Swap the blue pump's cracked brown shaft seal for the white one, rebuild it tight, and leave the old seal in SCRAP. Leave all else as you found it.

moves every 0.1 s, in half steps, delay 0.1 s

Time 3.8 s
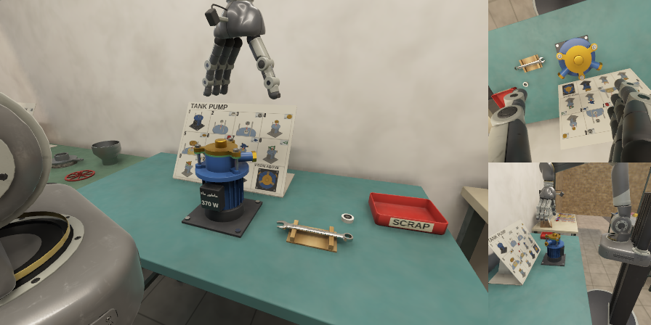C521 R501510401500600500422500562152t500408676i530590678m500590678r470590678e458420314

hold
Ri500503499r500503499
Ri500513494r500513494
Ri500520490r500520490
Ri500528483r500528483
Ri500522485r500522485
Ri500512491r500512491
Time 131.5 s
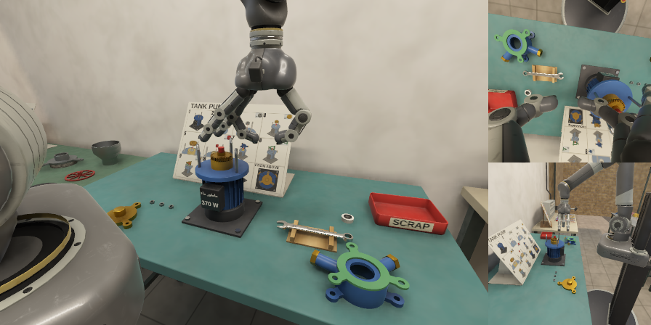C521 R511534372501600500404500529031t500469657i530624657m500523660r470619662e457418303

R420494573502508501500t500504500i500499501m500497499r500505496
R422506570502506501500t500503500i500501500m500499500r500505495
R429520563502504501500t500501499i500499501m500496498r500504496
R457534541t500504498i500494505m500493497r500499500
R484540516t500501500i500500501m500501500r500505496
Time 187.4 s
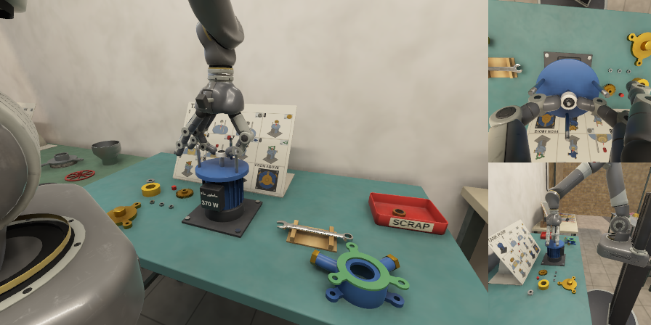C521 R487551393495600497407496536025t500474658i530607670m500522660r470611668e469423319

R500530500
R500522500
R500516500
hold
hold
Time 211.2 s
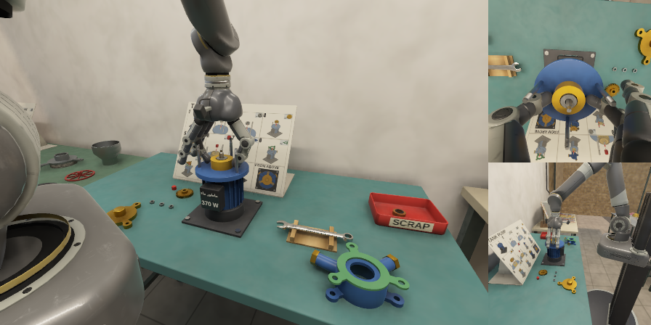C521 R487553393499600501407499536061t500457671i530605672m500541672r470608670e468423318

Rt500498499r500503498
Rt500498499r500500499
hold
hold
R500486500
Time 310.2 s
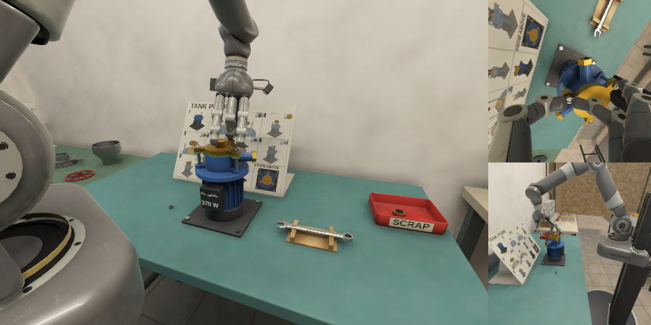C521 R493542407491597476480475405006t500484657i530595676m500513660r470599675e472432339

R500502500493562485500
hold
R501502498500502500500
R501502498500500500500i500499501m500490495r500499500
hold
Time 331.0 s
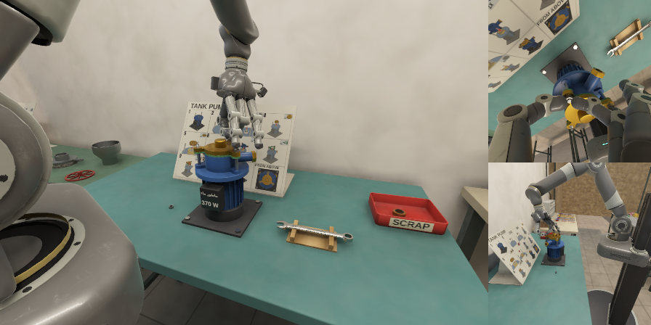C521 R493543407490597476540482410006t500484657i530596675m500513660r470594676e476433338

R501502498490596476500
R501502498490590476500
R501502498493554485500
R501502498498516496500
hold
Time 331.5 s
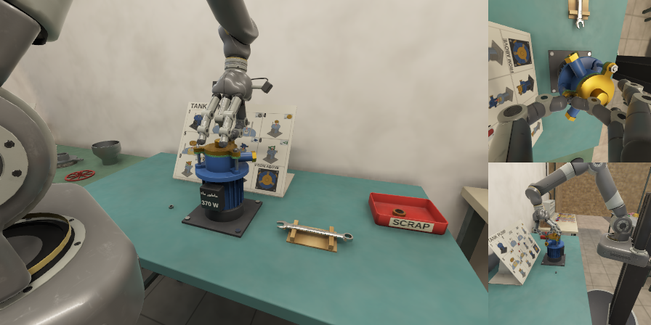C521 R493543407490597476459474413006t500484657i530595676m500513661r470594676e471432340

hold
Rt500503499m500495497
Rt500501500m500499500
Rt500498500m500502500
Rt500497500m500503500
R501500498500500500500t500495500m500505500
R500500500i500502499r500502499
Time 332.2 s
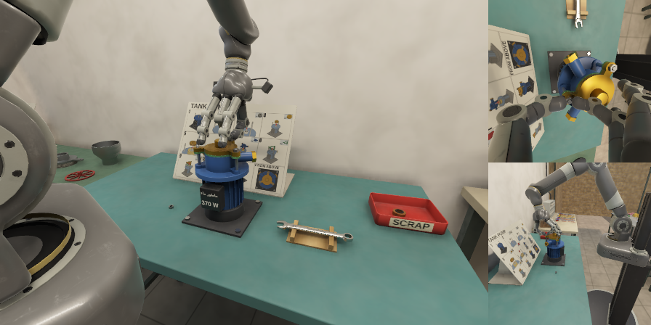C521 R493543407490597476459474413011t500482657i530595676m500516661r470594676e471432340

Rm500503500
hold
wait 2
R493470500502488501500t500498501
R482440497504472505500
R463430494510450510500t500501501i500512494r500512494
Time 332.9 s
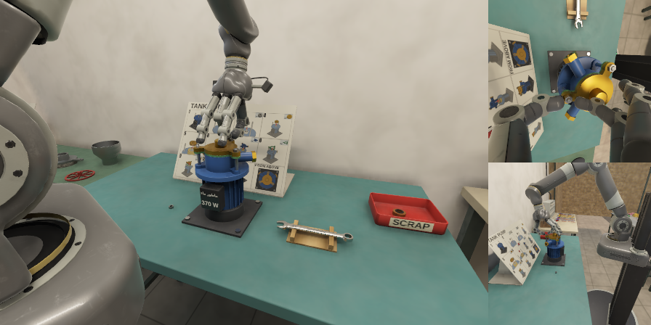C521 R492541407491597476462474411016t500479657i530596675m500518661r470596675e470431338

R448440490512428514500i500519489r500520489
R442452489512418514500t500502500i500517490r500517490
R442462491512416514500i500513491r500514490
R442474491512416514500i500510493r500511491
R442484491511416512500i500508494
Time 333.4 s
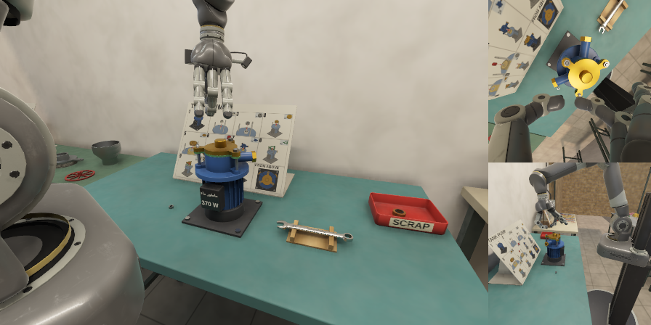C521 R477524405494598483537487408015t500480658i530617663m500518661r470617663e461423324

R444496493511416512500i500506495r500505496e489490470
R445506491510416510500r500503498
R451520493511416508500
R453528494511414508500
R459538493511414505500
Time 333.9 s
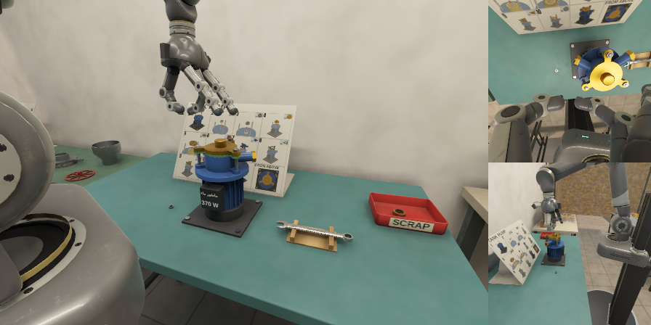C521 R464525403496599489591499458015t500480658i530624657m500518661r470625657e458421318

R465544495509416504500
R469550495508416503500
R473554496509416501500
R478560497510416500500
R481566496510416500500
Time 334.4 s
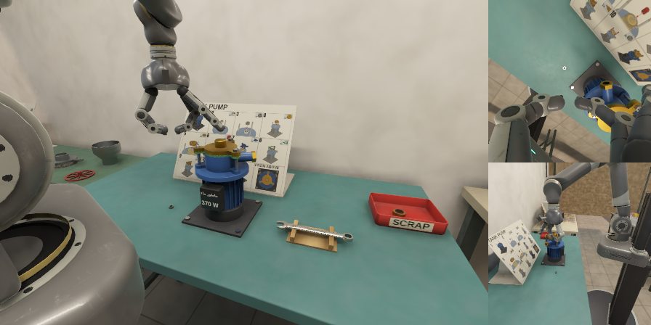C521 R454538402499600496592502540015t500480658i530624657m500518661r470625657e457421318

R482578497508416499500
R485588497507420497500e533518540
R485596497504448498500
R490604498503478500500
R493604500
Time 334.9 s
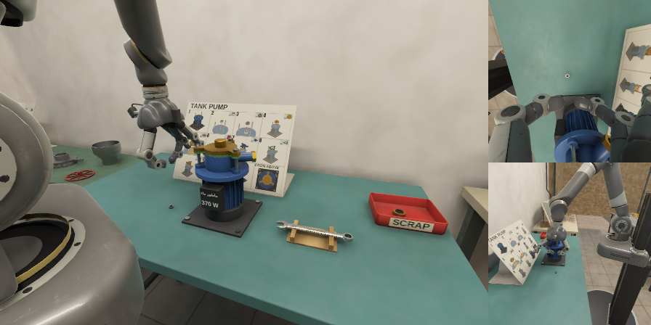C521 R448564401501600502540497591015t500480658i530624657m500518661r470625657e465427333

R497596498
R500576497
R500552500
R500526500
R503508500
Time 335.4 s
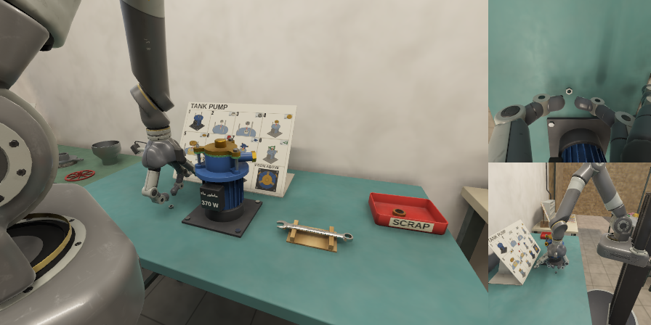C521 R447585401501600502539497592015t500480658i530624657m500518661r470625657e467435345

hold
hold
hold
hold
hold
R499508502500508500500
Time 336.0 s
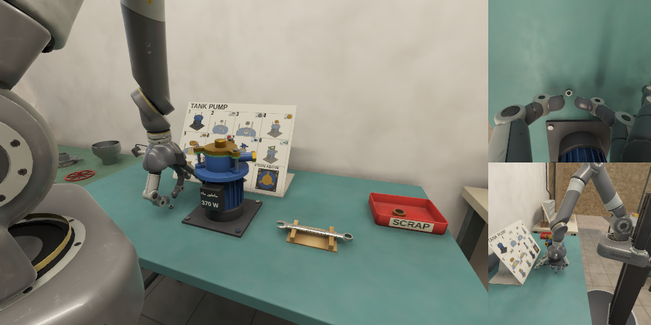C521 R448586401501600503540497592015t500480658i530624657m500518661r470625657e467435346

R497516500500514500500
R497522500
R500522500
R500516500
R500512500
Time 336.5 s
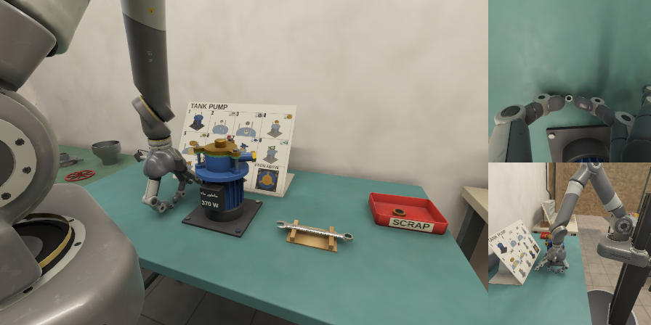C521 R447591401501600503545497589015t500480658i530624657m500518661r470625657e466438350

hold
hold
R500500500
hold
R500500500500502500500t500504500m500495500
Rt500505500m500494500
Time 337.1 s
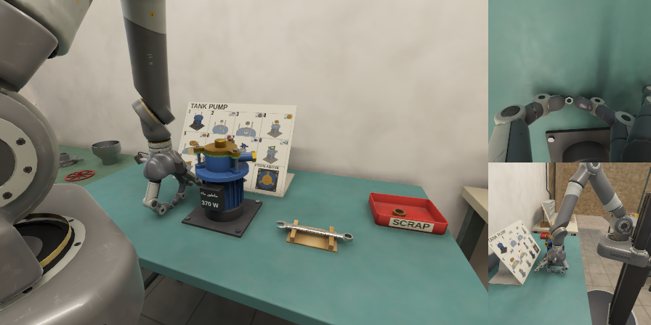C521 R447592401501600503545497589015t500480658i530624657m500518661r470625657e465438351

hold
Rt500504500m500494499
Rt500499499m500498498
Rt500501498i500497503m500494496r500497503
Ri500495505m500495497r500494505
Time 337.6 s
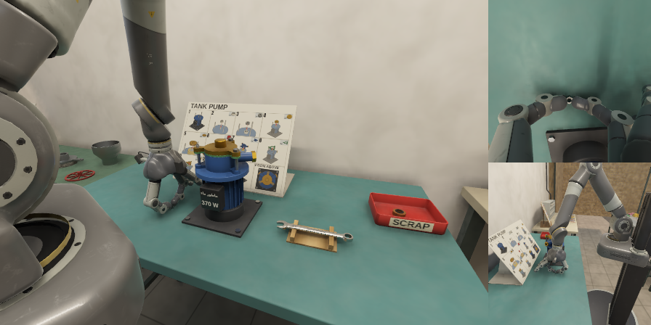C521 R447592401501600503546497589006t500484658i530624657m500513661r470625657e465438351

Rt500503498i500493506r500493506
Rt500504498i500492506m500495498r500494505
Rm500494498r500492506
Rt500505498i500492506m500493497r500493505
R500498500i500492505r500493505
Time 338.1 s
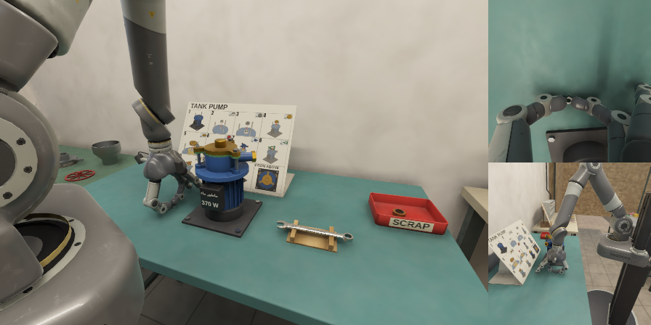C521 R447592401501600503546497589006t500483658i530615665m500512660r470614665e465438351

R500486500500496500500t500506497i500492505m500492496r500493505
R501468498500488500500t500507497i500492505m500491496r500492505
R503444500498466499500i500492505
R503426500498444499500i500492505m500490495
R506422499498432499500r500496502
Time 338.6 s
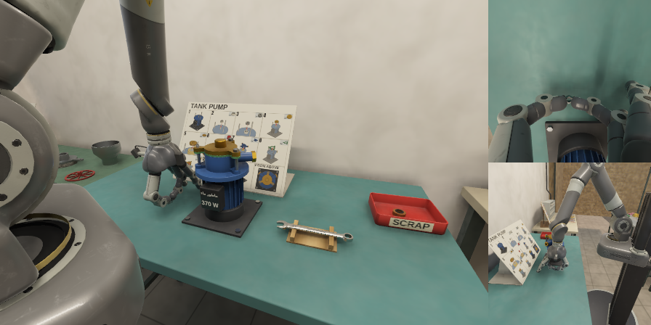C521 R448584401502600503534497594005t500484658i530604672m500512660r470605672e467435345

R508424496497426498500e526476445
R510428497496424499500t500506496i500499500r500496502e524482448
R511436498496424499500r500496502e517484455
R510438497496424499500
R512440496497424500500i500498501r500497501
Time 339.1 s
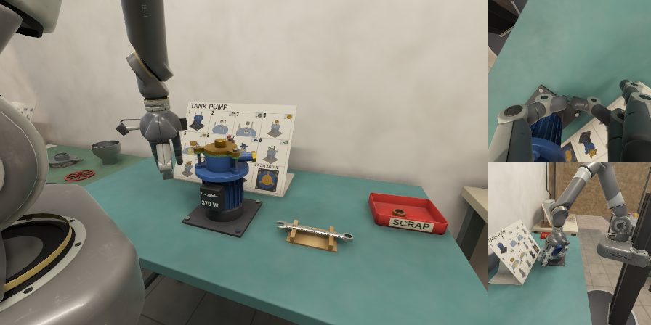C521 R450564400501600502465498593005t500484658i530598675m500512661r470600674e472428330

R513444495497424500500
R515446493496424499500i500497501r500497501
R515444496496422499500
R518446495497424500500e512494465
R520446492497424500500e515496464
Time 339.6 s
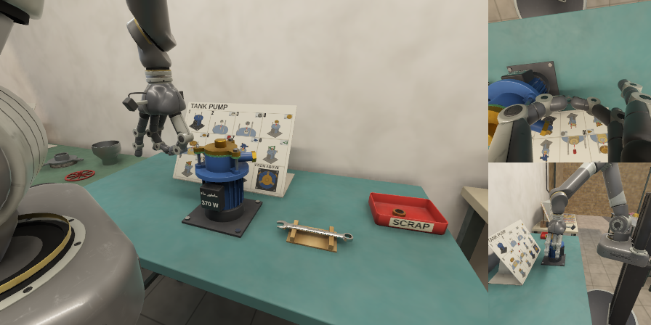C521 R453548399500600501410500544005t500484658i530595676m500512661r470596676e473424318

R523446492497424500500
R525446493497422500500
R527444492497420500500
R535444488499422502500
R542446485499422502500
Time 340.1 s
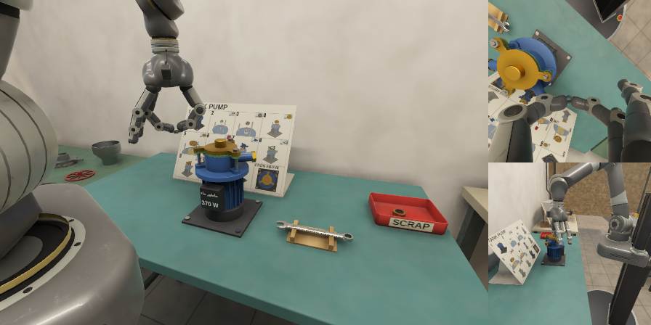C521 R460532397500600500404500471005t500484658i530595676m500512661r470595676e477423308

R548468484497420500500
R550516484497418500500
R542550488499430502500
R522556493499454502500
R504540498498478499500
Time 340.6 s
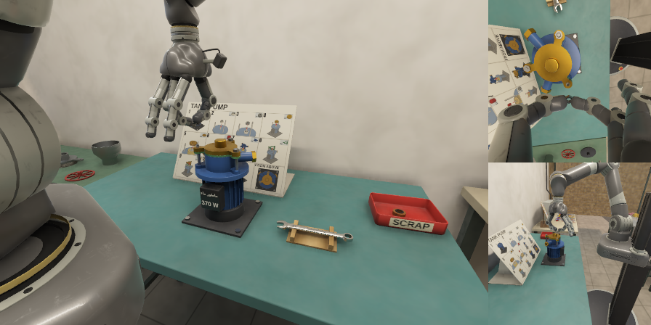C521 R472531392499600499450498414005t500484658i530595676m500512661r470595676e493429302

R498520499
hold
hold
hold
hold
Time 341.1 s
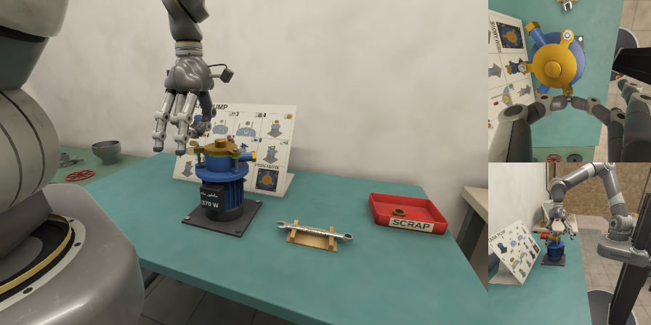C521 R473536392499600498458498409005t500484658i530595676m500512661r470595676e495431304

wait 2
R500508503
R500516503
R502518501
R501516498
R501514498
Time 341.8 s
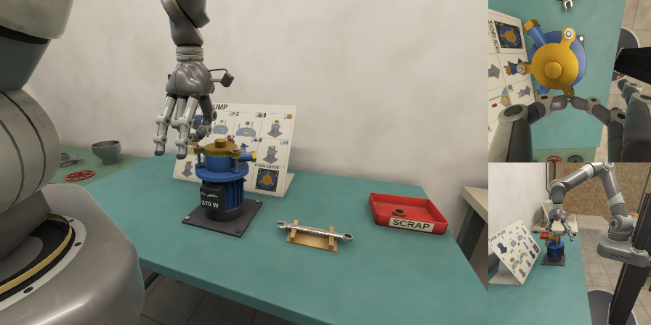C521 R473539392499600498458498409005t500484658i530595676m500512661r470595676e496432306

R500512500
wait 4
Rt500503498m500495498
Rt500500499m500499500
Rt500498500m500502500
R499500502501498498500t500497500m500503500
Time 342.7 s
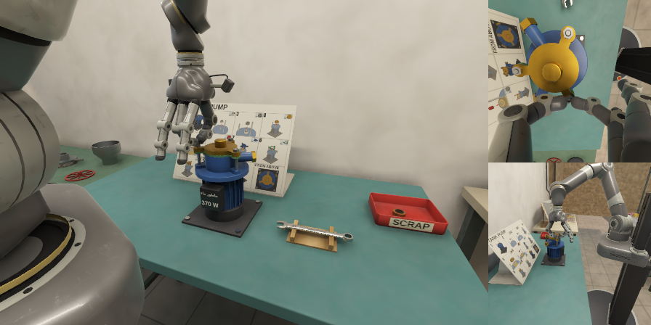C521 R473541392499600498458498409005t500483658i530595676m500512661r470595676e497432307

R497502500503498485500t500496500m500504500
R496504499503500471500t500498500i500508496m500504500r500508496
R493502500504500466500i500514492r500514492
R496502499505500469500i500517490r500517490
R500502500504500481500i500516490r500516490
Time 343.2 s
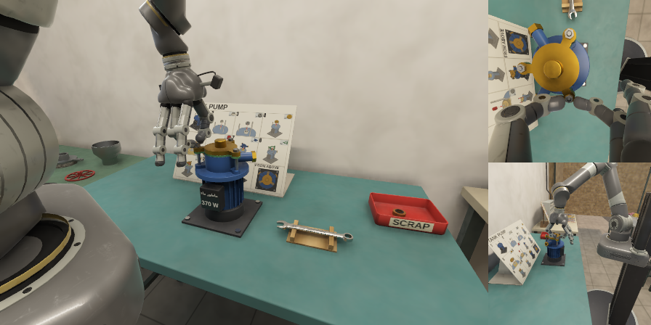C521 R472542393520598501460509409013t500480658i530604671m500517661r470604671e483426310

R500500500i500512492r500513491
Ri500510493r500511492
Ri500508494m500500499r500508494
Rt500504500i500506495m500495499r500505496
Rt500505500
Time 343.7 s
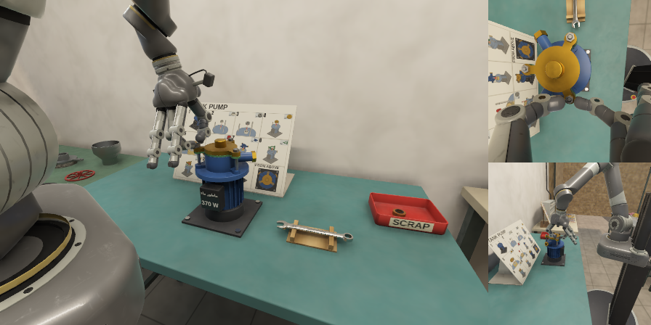C521 R473542392525597502460512409014t500480658i530622660m500517660r470623659e481425310

Rm500495500
Rt500499500m500495500
R500500500501504498500t500501499i500502498m500497499
R500502500506524499500t500502498i500499500m500496497r500497503
R500502500512546501500i500498502r500495504
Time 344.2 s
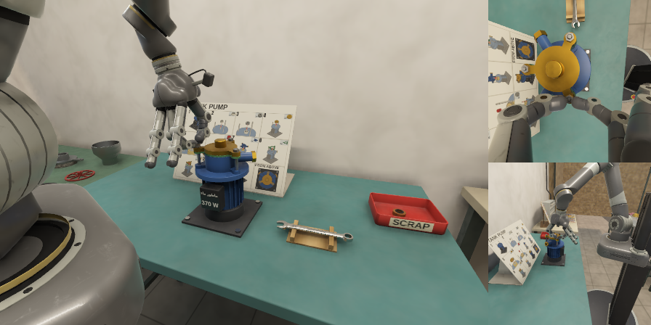C521 R472542392526597502457513411007t500483658i530621660m500513660r470624657e480425311

R500500500519568501500t500504499i500498502m500495498r500494505e480492501
R499500502523586502500i500499500m500495498r500495504
R499500502525594503500i500499501m500494497r500493505
R499502502525596503500t500505498i500497502m500494497r500493505
R500502500526596501500i500493505m500493496r500492505
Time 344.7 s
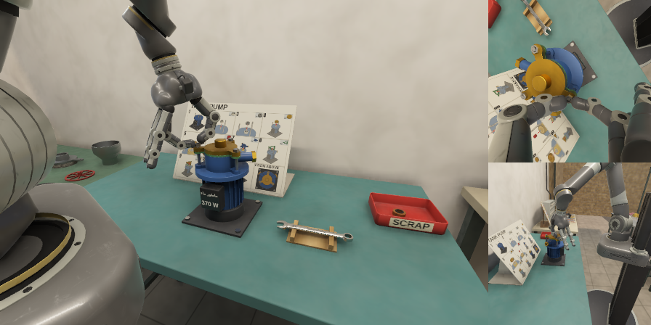C521 R472542393526597502412524460006t500483658i530617663m500513660r470617664e474422311

R500502500526594501500t500505497i500495504r500492505
R500502500525594503500r500492505
R499502502525596503500i500503498r500492505
R497502500526594501500e484498501
R497502500526594501500t500506497i500499501m500492496r500494503
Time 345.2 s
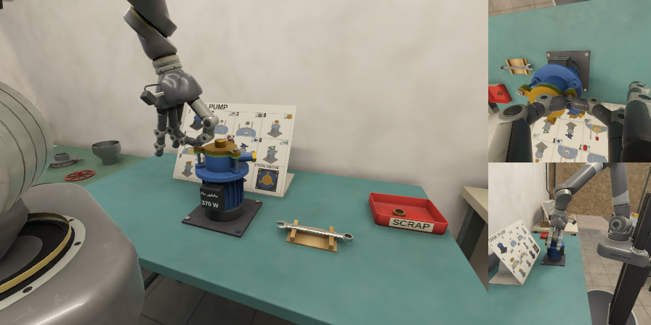C521 R473542393526597501423520561006t500483658i530612668m500512659r470604672e465420311

R498502499525594503500t500507497i500498501m500492496r500495502
R497502500525594503500i500498502r500495502
R499502502526596501500i500498501r500496502
R499502502526596501500i500497502
R499504502526594501500i500498501r500498501
